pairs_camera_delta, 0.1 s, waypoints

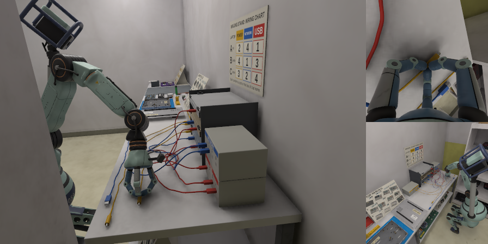R -139 242 711, 8 97 -21, -84 -5 -54, 5, tips 0 -9 132, 11 7 130, -8 6 133. Base. Camera 448, -6 -95 -31

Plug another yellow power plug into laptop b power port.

position x=-1 y=-15 z=-4 rotation rx=-0.5 ry=+0.3 rz=-0.5 grip=-5 thumb thumb_x=+0 thumb_y=+3 thumb_z=-2 index index_x=-1 index_y=-1 index_z=+0 middle middle_x=+4 middle_y=-4 middle_z=-3 | base forward=+0 left=+0 turn_left=+0.0
